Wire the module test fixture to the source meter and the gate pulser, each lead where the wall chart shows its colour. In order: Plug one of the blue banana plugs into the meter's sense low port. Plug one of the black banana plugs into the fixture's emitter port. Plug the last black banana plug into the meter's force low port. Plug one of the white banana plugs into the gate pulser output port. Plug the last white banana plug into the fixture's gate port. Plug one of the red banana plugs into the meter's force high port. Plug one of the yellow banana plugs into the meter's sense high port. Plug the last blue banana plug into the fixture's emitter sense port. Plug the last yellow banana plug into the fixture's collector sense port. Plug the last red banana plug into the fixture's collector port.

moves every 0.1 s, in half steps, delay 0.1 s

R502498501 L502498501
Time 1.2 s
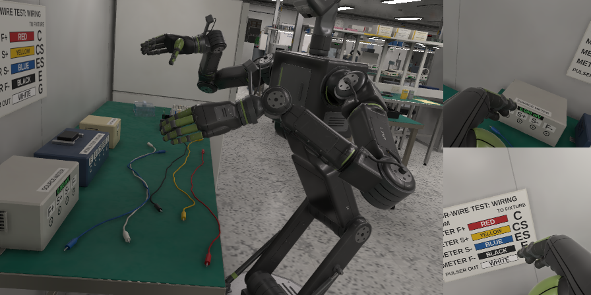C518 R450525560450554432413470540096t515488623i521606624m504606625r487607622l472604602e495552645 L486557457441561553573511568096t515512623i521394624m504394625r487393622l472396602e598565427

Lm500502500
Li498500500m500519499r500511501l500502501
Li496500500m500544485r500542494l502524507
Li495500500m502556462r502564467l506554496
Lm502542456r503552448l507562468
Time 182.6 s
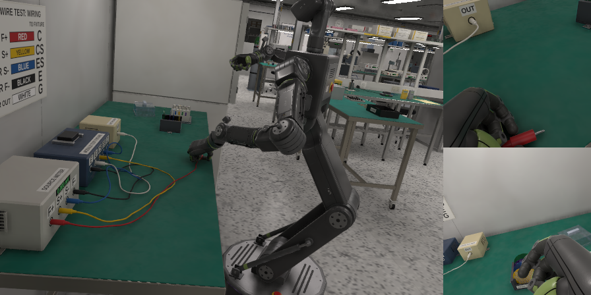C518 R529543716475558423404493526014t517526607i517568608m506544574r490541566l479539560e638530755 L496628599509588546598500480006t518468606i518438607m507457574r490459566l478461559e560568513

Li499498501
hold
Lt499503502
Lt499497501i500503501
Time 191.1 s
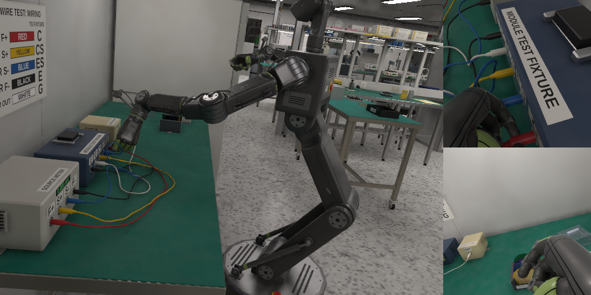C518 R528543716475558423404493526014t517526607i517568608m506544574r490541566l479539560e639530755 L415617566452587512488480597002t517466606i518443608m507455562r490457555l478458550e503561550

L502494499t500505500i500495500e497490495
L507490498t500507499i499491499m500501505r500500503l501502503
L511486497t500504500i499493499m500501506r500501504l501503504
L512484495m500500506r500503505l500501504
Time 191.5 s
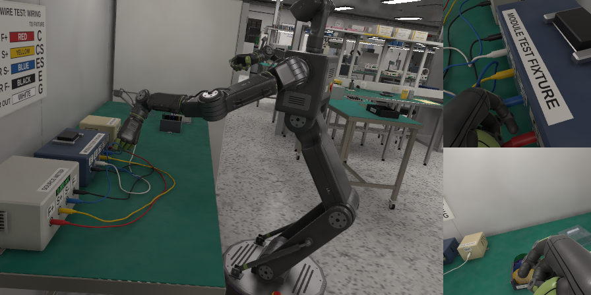C518 R528543716475558423404493526014t517526607i517568608m506544574r490541566l479539560e639530755 L416616566452587512488480597011t517472606i518436608m507456565r490458558l478459553e502559549

L509484496i499500500m500500506r500502506l500500502
L507490498m500501505l500500502
Lr500499503
Lm499500502r500500502l500500502
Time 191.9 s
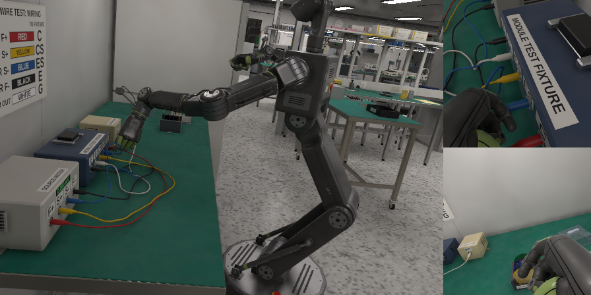C518 R528543716475558423404493526014t517526607i517568608m506544574r490541566l479539560e639530755 L417614565452587512488480597012t517472606i517434608m507456573r490460564l478460556e503558547

Ll501500502
L504494499t500501500i500498500r500500501
L515476498502500501500
L528458496503500503500l500500501
L547446497505500506500t500501500
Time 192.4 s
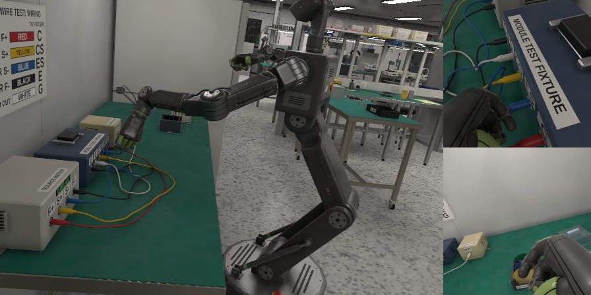C518 R528543716475558422404493526014t517526607i517568608m506544574r490541566l479539560e639530755 L419612565452587513488479597013t517473606i517433608m506456574r490460566l479461558e504558545

L563440499506500508500
L570432502505500512500
L572430504504498514500
L567430505504498514500
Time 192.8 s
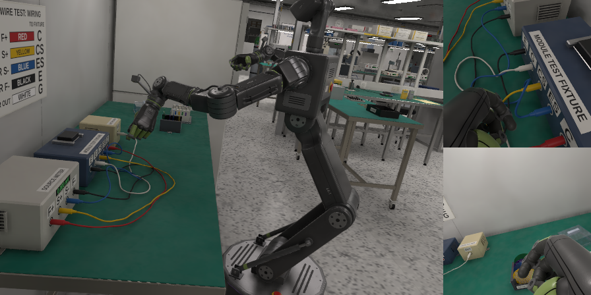C518 R528543716475558423404493526014t517526607i517568608m506544574r490541566l479539560e639530755 L430599565446583516490475596015t517474606i517432608m506456574r490460566l479461559e510552532

L563430504504498516500
L560436503504498514500
L553442503505498512500
L543450502503498511500
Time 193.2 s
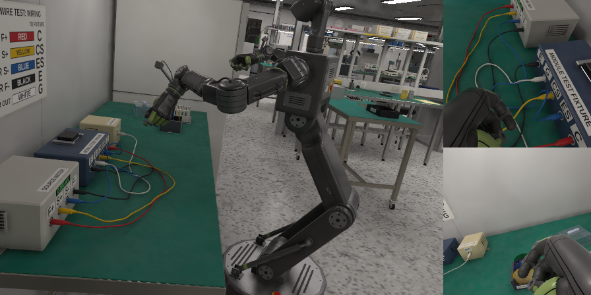C518 R528543716475558422404493526014t517526607i517568608m506544574r490541566l479539560e638530755 L444584566437576517491471595015t517474606i517432608m506456574r490460566l479461559e516545523

L535460500502498509500
L521476500
L508492500
hold
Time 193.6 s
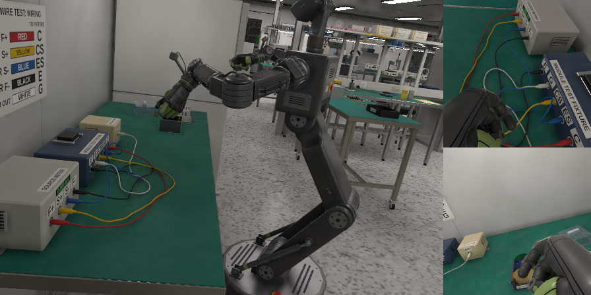C518 R528543716475558423404493526014t517526607i517568608m506544574r490541566l479539560e638530755 L451576567432571517492469595015t517474606i517432608m506456574r490460566l479461559e519541519

hold
hold
hold
hold
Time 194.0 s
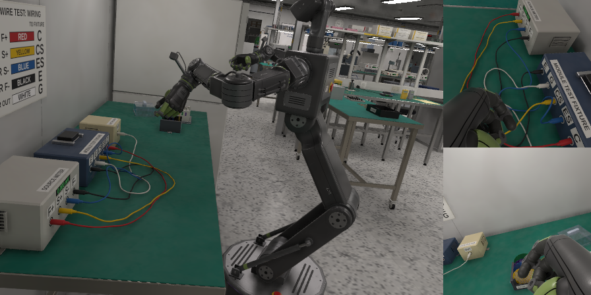C518 R528543716475558423404493526014t517526607i517568608m506544574r490541566l479539560e638530755 L451576567432571517492469595015t517474606i517432608m506456574r490460566l479461559e519541519

hold
hold
hold
hold
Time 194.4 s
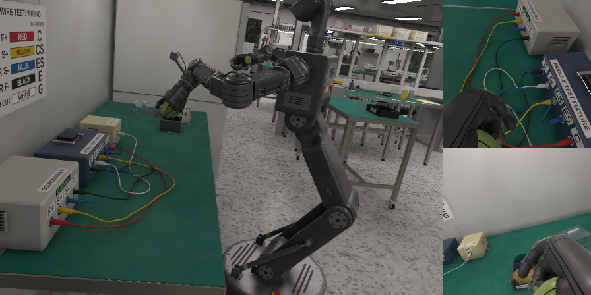C518 R528543716475558423404493526014t517526607i517568608m506544574r490541566l479539560e638530755 L451576567432571517492469595015t517474606i517432608m506456574r490460566l479461559e519541519

done
